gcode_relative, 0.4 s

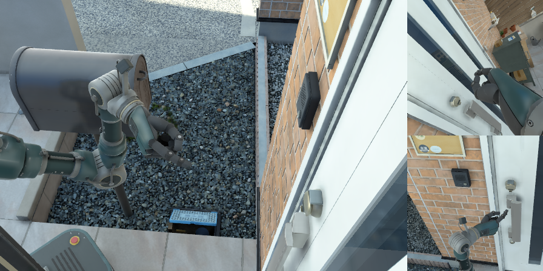R 425 -492 1419, 66 -70 -27, -72 -70 2, 0, tips 33 78 95, 29 110 122, 5 40 64, -10 38 59, -22 37 54. Camera 141 -874 2059, 40 47 -79, 76 -65 0

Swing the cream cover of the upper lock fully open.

G91 G1 X44.5 Y-45.3 Z-67.4 A1.1 B-4.4 C11.6 S0.0
